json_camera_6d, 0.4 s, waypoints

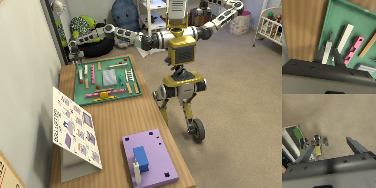R 526 -610 1910, 8 80 60, 97 -20 14, 110. L -493 -218 1785, 8 80 59, 96 -21 16, 31. Base. Camera 913, -8 -80 -60
{"right": {"position": [0.526, -0.610, 1.910], "rotation": [-0.226, -0.569, 0.790, 0.971, -0.196, 0.137], "gripper": 0.110}, "left": {"position": [-0.493, -0.218, 1.785], "rotation": [-0.253, -0.559, 0.789, 0.964, -0.213, 0.158], "gripper": 0.031}, "base": [0.000, 0.000, 0.000]}

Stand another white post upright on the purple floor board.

{"right": {"position": [0.526, -0.610, 1.910], "rotation": [-0.226, -0.569, 0.791, 0.971, -0.196, 0.137], "gripper": 0.110}, "left": {"position": [-0.491, -0.186, 1.808], "rotation": [-0.246, -0.572, 0.783, 0.967, -0.206, 0.153], "gripper": 0.031}, "base": [0.000, 0.000, 0.000]}
